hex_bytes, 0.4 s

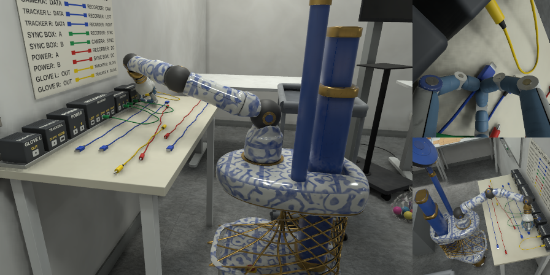R -261 343 1440, 22 81 54, 96 -29 4, 2, tips 0 -11 132, 6 4 131, -8 5 133. Base. Camera 1156, 0 35 94, 100 -1 0

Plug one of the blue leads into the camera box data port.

8A885C707800800800FF58008167F57EC7F17ED8127F97F6800800800
